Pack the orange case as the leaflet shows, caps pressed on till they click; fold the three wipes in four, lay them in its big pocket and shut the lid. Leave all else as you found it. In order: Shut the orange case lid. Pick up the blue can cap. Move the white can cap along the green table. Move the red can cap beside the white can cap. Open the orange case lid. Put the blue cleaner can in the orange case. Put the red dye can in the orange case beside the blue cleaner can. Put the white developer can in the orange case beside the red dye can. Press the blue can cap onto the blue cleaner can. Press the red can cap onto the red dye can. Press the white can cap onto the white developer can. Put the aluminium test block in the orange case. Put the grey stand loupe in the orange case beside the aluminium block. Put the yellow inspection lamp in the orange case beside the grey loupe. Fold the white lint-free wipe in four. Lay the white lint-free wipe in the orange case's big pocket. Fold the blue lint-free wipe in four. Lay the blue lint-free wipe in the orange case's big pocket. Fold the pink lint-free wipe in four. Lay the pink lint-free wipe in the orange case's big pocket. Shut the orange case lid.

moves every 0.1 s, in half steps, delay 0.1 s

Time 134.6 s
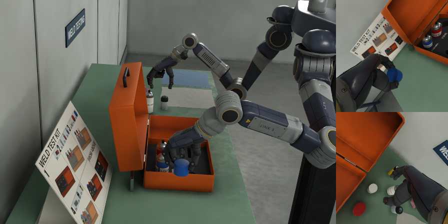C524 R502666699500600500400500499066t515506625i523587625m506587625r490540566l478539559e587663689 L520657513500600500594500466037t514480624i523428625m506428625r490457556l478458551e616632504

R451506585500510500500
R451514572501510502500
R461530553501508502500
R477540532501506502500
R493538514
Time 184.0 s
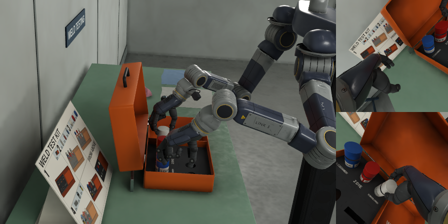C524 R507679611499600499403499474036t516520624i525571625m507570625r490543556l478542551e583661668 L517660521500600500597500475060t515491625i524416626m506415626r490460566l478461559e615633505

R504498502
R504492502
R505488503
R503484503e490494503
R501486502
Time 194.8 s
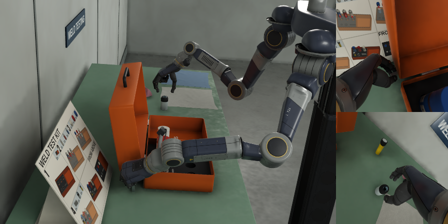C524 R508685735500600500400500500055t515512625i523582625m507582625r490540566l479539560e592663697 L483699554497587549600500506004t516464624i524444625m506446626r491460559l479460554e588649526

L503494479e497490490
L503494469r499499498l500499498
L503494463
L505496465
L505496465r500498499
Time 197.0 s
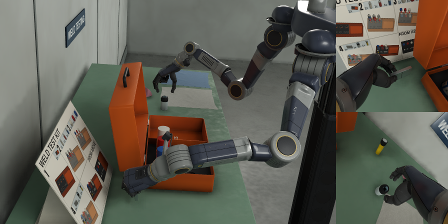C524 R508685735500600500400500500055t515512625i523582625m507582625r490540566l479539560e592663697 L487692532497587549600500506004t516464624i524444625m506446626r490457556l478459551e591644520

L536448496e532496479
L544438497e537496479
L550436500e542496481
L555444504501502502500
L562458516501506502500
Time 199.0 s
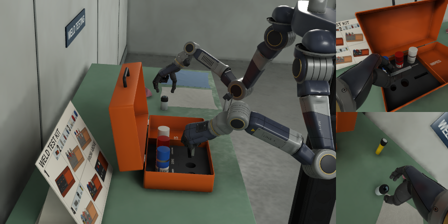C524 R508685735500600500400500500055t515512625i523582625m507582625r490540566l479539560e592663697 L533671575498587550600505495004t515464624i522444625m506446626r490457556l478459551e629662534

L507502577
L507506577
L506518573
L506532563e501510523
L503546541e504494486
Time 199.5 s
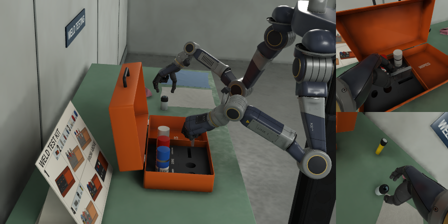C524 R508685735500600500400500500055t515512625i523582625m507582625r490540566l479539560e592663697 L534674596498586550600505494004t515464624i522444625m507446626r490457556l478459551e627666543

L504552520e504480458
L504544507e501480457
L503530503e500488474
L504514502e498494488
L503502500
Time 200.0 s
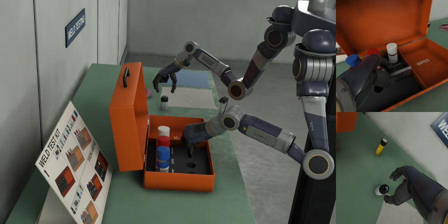C524 R508685735500600500400500500055t515512625i523582625m507582625r490540566l479539560e592663697 L534685601498586550600505495004t515464624i522444625m507446625r490457556l478459551e627663536

hold
hold
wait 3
L502500496
hold
L502498499
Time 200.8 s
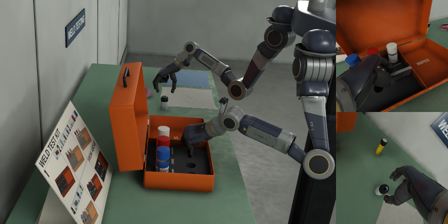C524 R508685735500600500400500500055t515512625i523582625m507582625r490540566l479539560e592663697 L534686601498587550600505495004t515464624i522444625m507446625r490457556l478459551e627663535

Lt501469485i498516493
hold
L502500499
L502502499e494494489
L502502499e492492484
L500504500e492492484
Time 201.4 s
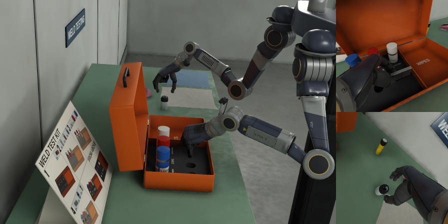C524 R508685735500600500400500500055t515512625i523582625m507582625r490540566l479539560e592663697 L534686601498587550600505494004t515464624i522444625m507446626r490457556l478459551e627662534

L500506500e493494488
L501506502
L500504500
L500504500
L500504500
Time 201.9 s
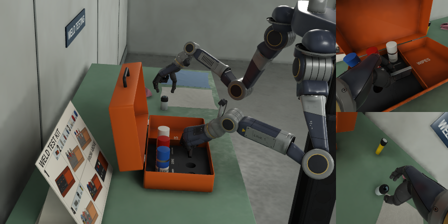C524 R508685735500600500400500500055t515512625i523582625m507582625r490540566l479539560e592663697 L533688601498587550600505495004t515464624i522444625m507446626r490457556l478459551e626661532

L501504502
L501504502
L502506499
L502506499
L502504499
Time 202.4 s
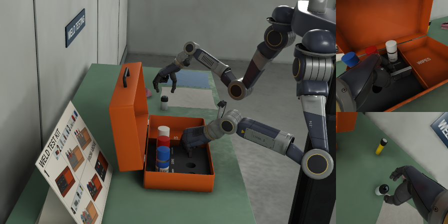C524 R508685735500600500400500500055t515512625i523582625m507582625r490540566l479539560e592663697 L533689601498586550600505494004t515464624i522444625m507446626r490457556l478459551e626661532

L502502499
L503502497
hold
hold
Li498515493m498519488
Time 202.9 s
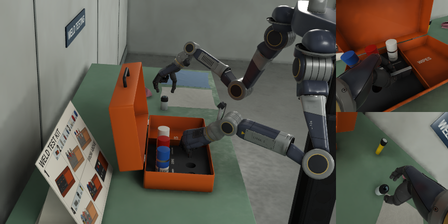C524 R508685735500600500400500500055t515512625i523582625m507582625r490540566l479539560e592663697 L533690601498586550600505495004t515464624i523444625m506446625r490457556l478459551e626661532

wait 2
L503502500
L503504500
L502508499
L502510499
L502510499
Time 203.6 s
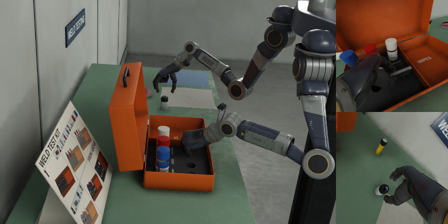C524 R508685735500600500400500500055t515512625i523582625m507582625r490540566l479539560e592663697 L533692601498586550600505495004t515464624i523444625m506446625r490457556l478459551e626661532

L502510499
L503510500
L503508500
L503508500
L502510499
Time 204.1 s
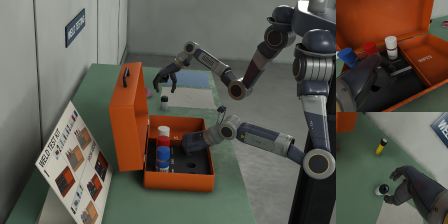C524 R508685735500600500400500500055t515512625i523582625m507582625r490540566l479539560e592663697 L533694601498586551600506495004t515464624i523444625m506446625r490457556l478459551e627661532

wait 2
Lt500484494i499508497m500510495
Lt500499500i500500501m500501500
L504510499t500501500i500498500m500499500
Lt499502500i500497500m500497500
Lt500503499i500496499m499496499
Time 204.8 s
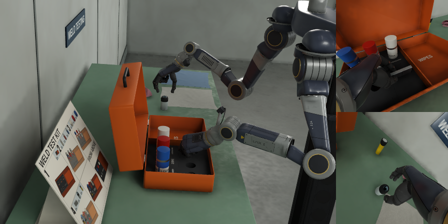C524 R508685735500600500400500500055t515512625i523582625m507582625r490540566l479539560e592663697 L533695601498586550600505495008t515466625i523443626m506444626r490457556l478459551e627661532

Lt500507500i500492500m499490500r500501502l500501501
Lt500508500i500492500m499487500r500503503l501503503
Lt500505500m500487500r500502506l500502505
Lt500502500i500497500m501491500r500501504
Lm501499500r500500503l500500503
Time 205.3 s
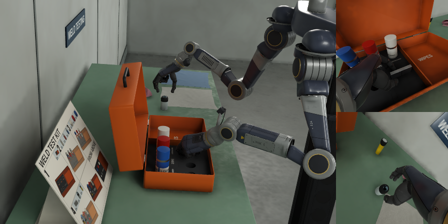C524 R508685735500600500400500500055t515512625i523582625m507582625r490540566l479539560e592663697 L533695601498586550600505495027t515474624i523434625m505430625r490460560l478461555e627661532

Lm501503500r500500502l500499503
Lr500500502
Lm500503500r500500502l501500502
Lr500500502
Lr500500502l501500501
Rt500503500i500499500m500498500 L500490497r500500502l500500501
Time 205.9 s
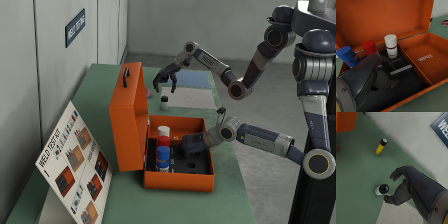C524 R508685735500600500400500500055t515512625i523582625m507582625r490540566l479539560e592663697 L533695601498586550600505495026t515474624i523433625m506433625r490460564l479461559e627661532

R502500499t500509499i500496500m500496499r500500498l500500499 L502474493
R502504499t500504499i500498500m500498499r500500499l501500500 L503456487
R502506499t500509499i500495500m500495499r500500498l500500499 L502440477497500500500
R502508499t500496500i501500500m500500501r500500501l500500501 L500438466494502499500
R502508499 L499446452490502498500
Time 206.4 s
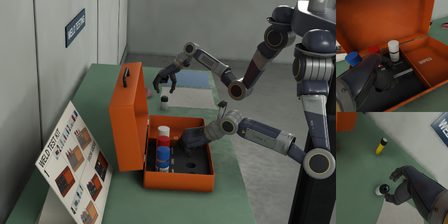C524 R508686735500600500400500500046t515518624i523579625m507579625r490540565l479539559e592663697 L533686598498587549600505495026t515474624i523433625m506433625r490460566l478461560e626660530

R502508499i500502500 L497454443486504499500
R502506499 L499460439484504500500
R504506499 L497462437484504500500
R504508499 L496462436484504500500
R503508500 L497462437484504500500
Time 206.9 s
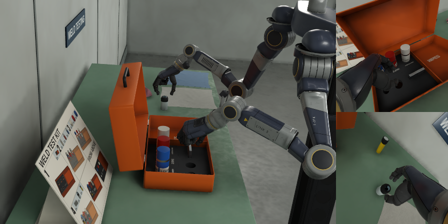C524 R508688735500600500400500500050t515514624i524579625m507579626r490540566l478539560e593664696 L532674582500592538600503491026t515474624i523433625m506433625r490460566l478461560e621652520

R502508499 L497462437483504498500
R502508499 L496464436485504497500
R502508499 L495468434486504499500
R501506502 L492474434486504502500
R501506502 L489480431486504502500e501462473
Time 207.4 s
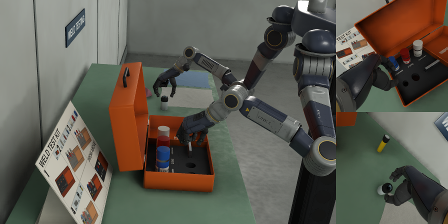C524 R508691734500600500400500500050t515514624i524579625m507579626r490540566l478539560e594664695 L531665564503597524599501487026t515474624i523433625m506433625r490460566l478461560e619642510

R503506500 L487486431487506500500
R502508499 L484490430488506502500
R502508499 L484494430490506503500
R503508500 L482496429490506503500
R503508500 L481496430488506502500
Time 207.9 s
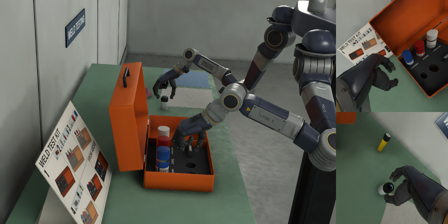C524 R508693734500600500400500500050t515514624i524579625m507579626r490540566l478539560e594664695 L526661545502599513598500482026t515474624i523433625m506433625r490460566l478461560e620634505

R501508502 L482494432488506502500e494474487
R500508500 L483494436490506503500
R503506500 L485494442491506502500
R503504500 L489496452493504501500
R503502500 L492496465494502502500
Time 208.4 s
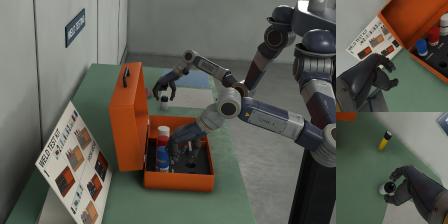C524 R508695734500600500400500500050t515514624i524579625m507579626r490540566l478539560e595665695 L521660526501600503597500476026t515474624i523433625m506433625r490460566l478461560e619629503

R503502500 L496498480
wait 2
L503498500
hold
Rt500506500i500495500m500494499
hold
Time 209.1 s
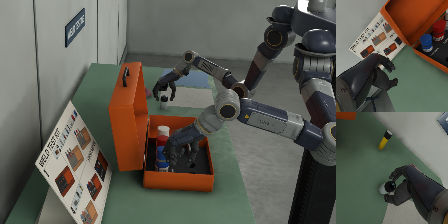C524 R509696734500600500400500500050t515514624i524579625m507579626r490540566l478539560e595665694 L520660521500600500597500475026t515474624i523433625m506433625r490460566l478461560e619629502

Ri500495500
Rt500504500i500495500m500495500
Rt500503500i500495500
Rt500503500i500495500m500496500
Rt500503500i500495500m500496500
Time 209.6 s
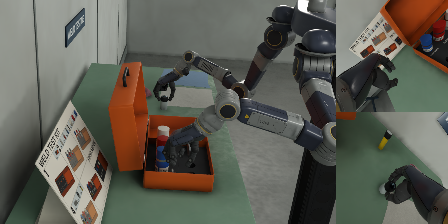C524 R509696734500600500400500500036t515521624i524572625m507571625r490540566l478539560e595665695 L520660521500600500597500475026t515474624i523433625m506433625r490460566l478461560e619629502

Rt500504500i500495500m500495500
Rt500499500i500495500m500501500
Rt500504499i500499499m500499499l500500499
Rt501513497i499496498m499496498r500500497l501500497
Rt502519496i499494498m499492498
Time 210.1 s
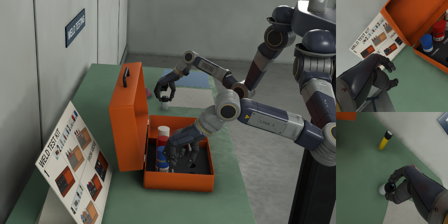C524 R509696734500600500400500500032t515521624i524567626m507569625r490540566l478539560e595665695 L520660521500600500597500475026t515474624i523433625m506433625r490460566l478461560e619629502

Rt501514498i499494499m500494499r500500497
Rt501513497m500493498r500500497l501500497
Ri499492498r500500497
Rt501513497r500500497
Rt501514497r500500497l500500498
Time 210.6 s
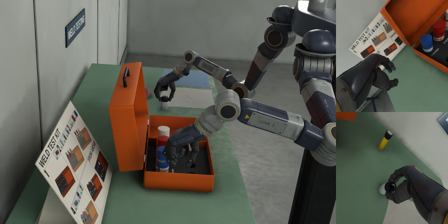C524 R509696734500600500400500500030t515524624i524568625m506568625r490540562l479539555e595665695 L520660521500600500597500475026t515474624i523433625m506433625r490460566l478461560e619629502

R501488502l500500498
R501468502t501515496m500492497r500501497l500500498
R503442500t501516496i499492498l500501498
R502422499
R505414491500498500500r499501499
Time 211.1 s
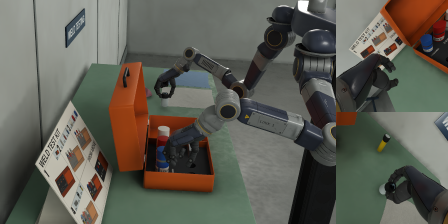C524 R509689734500600500400500500029t515524624i524568625m506568625r491541558l479540552e594664696 L520660521500600500597500475026t515474624i523433625m506433625r490460566l478461560e619629502

R511420473t501517496l500501499
R517440452500498500500t501518495i499491498m500491497r499501499
R523468431500496500500r500501499
R528486417499494498500r500502499l500501500
R529492413499494498500m499491497
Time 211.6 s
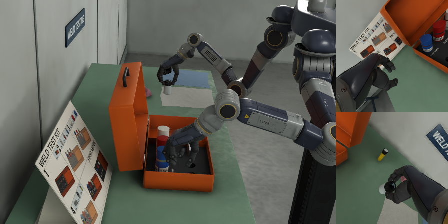C524 R512672724499600500400499498029t515524624i524567625m507568625r490542556l478541551e592664695 L520660521500600500597500475026t515474624i523433625m506433625r490460566l478461560e619629502

R531496415500494500500
R531496415
R529494416499496498500
R529494416499494498500
R529496416500494500500
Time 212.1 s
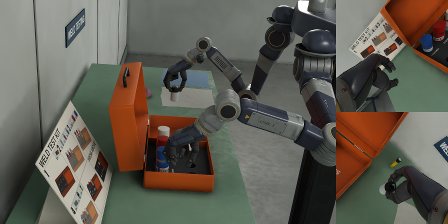C524 R520670700500600501400500493029t515524624i524567625m506568625r490543556l478542551e601668686 L520660521500600500597500475026t515474624i523433625m506433625r490460566l478461560e619628502

R529496416498494501500
R529496416497494500500
R529496416499494498500
R528494415500494500500
R525494414500494500500
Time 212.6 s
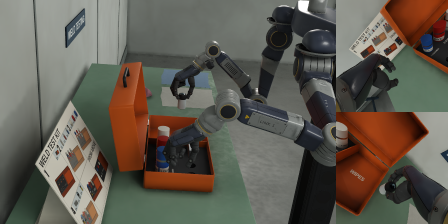C524 R527669677500600500401500488029t515524624i524567625m506568625r490543556l478542551e609671680 L520660521500600500597500475026t515474624i523433625m506433625r490460566l478461560e619628502

R519498414499494498500
R511498413499494498500
R507498411500494500500
R505500412498492501500
R505500412498492501500
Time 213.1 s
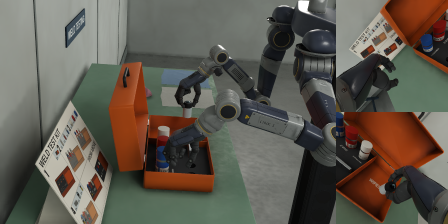C524 R531669652500600501402500483029t515524624i524567625m506568625r490543556l478542551e608671678 L520660521500600500597500475026t515474624i523433625m506433625r490460566l478461560e619628502

R505498412500494500500
R505498412500494500500
R504500411497492500500
R504500411497492500500e454486486
R505498412500494500500
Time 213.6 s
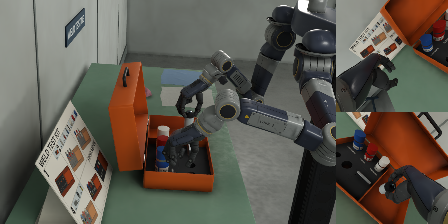C524 R532669628500600500403500476029t515524624i524567625m506568625r490543556l478542551e599669675 L520660520500600500597500475026t515474624i523433625m506433625r490460566l478461560e619628502

R505498412500494500500
R505498412498492501500
R505498412498492501500
R505498412498494501500
R506508417498494501500
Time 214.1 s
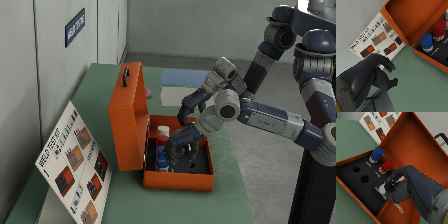C524 R533669603500600501405500470029t515524624i524567625m506568625r490543556l478542551e587664667 L520660520500600500597500475026t515474624i523433625m506433625r490460566l478461560e619628502

R504524424498494501500
R504542445i498490497m500491497
R504556473499498498500
R503556495
R503544503
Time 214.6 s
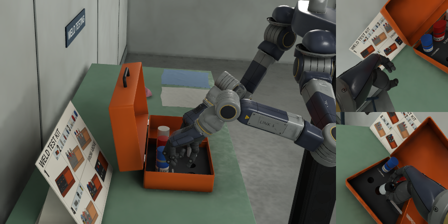C524 R533678585500600501406500466029t515524624i524567625m506568625r490543556l478542551e584661660 L520660520500600501597500475026t515474624i523433625m506433625r490460566l478461560e619628502

R501526504498500501500
R503510503
R501500502
R501498502
hold
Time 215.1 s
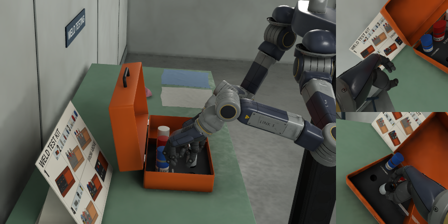C524 R533684585500600500406500466029t515524624i523567625m506568625r490543556l478542551e587663662 L520660520500600500597500475026t515474624i523433625m506433625r490460566l478461560e619628502

hold
R501500502
R500504500
R500506500
R501508502
R503510503
R503508503
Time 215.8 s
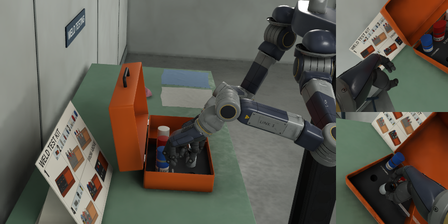C524 R533686585500600500406500466029t515524624i523567625m506568625r490543556l478542551e587663662 L520660520500600500597500475026t515474624i523433625m506433625r490460566l478461560e619628502

R501506502
R501504502
R504504502
hold
hold
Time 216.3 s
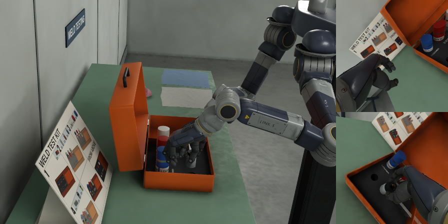C524 R533688585500600500406500466029t515524624i523567625m506568625r490543556l478542551e588663662 L520660520500600500597500475026t515474624i523433625m506433625r490460566l478461560e619628502

R501498502
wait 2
R501502502
R501508502
R501514502
R503518503
R503518503
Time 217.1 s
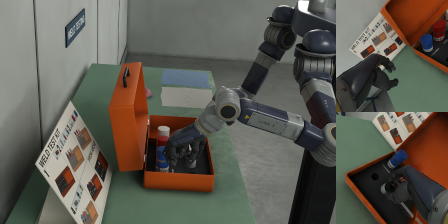C524 R533690585500600500406500466029t515524624i523567625m506568625r490543556l478542551e589664663 L520660520500600500597500475026t515474624i523433625m506433625r490460566l478461560e619628502

R501516502
R501512502
R503508503
hold
hold
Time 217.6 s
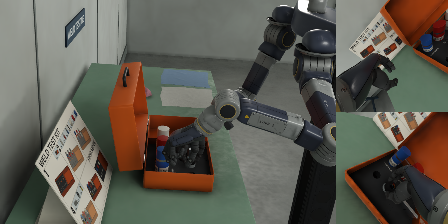C524 R533694585500600500406500466029t515524624i523567625m506568625r490543556l478542551e590664663 L520660520500600500597500475026t515474624i523433625m506433625r490460566l478461560e619628502

R501500502t500509498i499495499m500495499
Rt501500500i500499500m500499500
Rt500499500i500502500m500502500
Rt500498500i500503500m500503500
Rt500497500i500504500m500504500
Rt500492500i500509500m500509500r500499502l500499501
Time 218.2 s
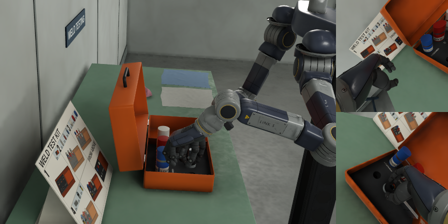C524 R533694585500600500406500466033t515521624i524569625m506570625r490543556l478542551e590664663 L520660521500600500597500475026t515474624i523433625m506433625r490460566l478461560e619628502

Rt500493500i500509500r500500504l500500503
Rm500506500r500497505l500499503
Rm500503500r500498507l501498506
hold
Rr500500504l500500503
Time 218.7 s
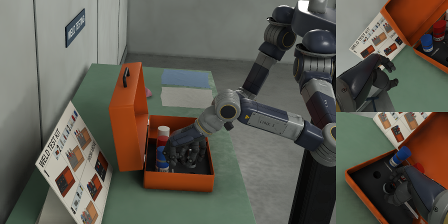C524 R533694585500600500406500466050t515514624i523579625m506579625r490541561l478541555e590664663 L520660521500600500597500475026t515474624i523433625m506433625r490460566l478461560e619628502

Rr500500502l500500502
hold
hold
R501476502i500501500m500501500
R501450502
R503426503
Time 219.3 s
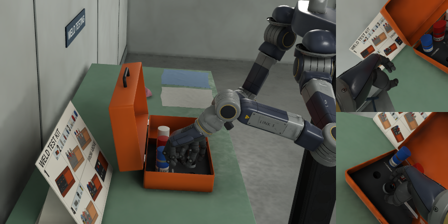C524 R533693585500600500406500466051t515514624i523579625m506580625r490540566l478539559e590664663 L520660521500600500597500475026t515474624i523433625m506433625r490460566l478461560e619628502

R503410503
R502404512e460476484
R499412527500502500500
R495438556500504500500
R492466582502506499500
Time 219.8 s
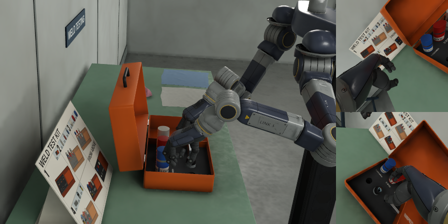C524 R533670587500600500406500466052t515514624i524580625m506580625r490540566l478539559e582660660 L520660520500600501597500475026t515474624i523433625m506433625r490460566l478461560e619629502

R491486596502508499500
R489494600500508500500
R491496599501508502500
R490496597501508502500
R490496597500508500500
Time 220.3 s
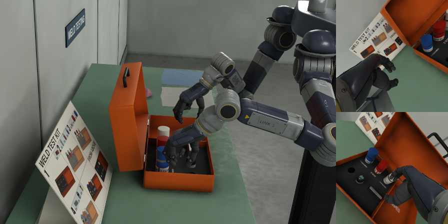C524 R530665612500600500404500473052t515514624i524580625m506580625r490540566l478539559e588664670 L520660521500600500597500475026t515474624i523433625m506433625r490460566l478461560e619629502

R491496599500508500500
R491496599502508499500
R491496599502508499500
R491496599500508500500
R490496597501508502500
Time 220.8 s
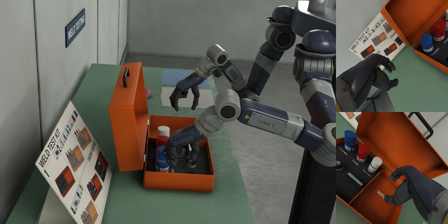C524 R527664639500600500402500480052t515514624i524580625m506580625r490540566l478539559e596668677 L520660521500600500597500475026t515474624i523433625m506433625r490460566l478461560e619629502

R484496597501508502500
R478498596500508500500
R471498594500508500500
R465498592500508500500
R462498592500508500500
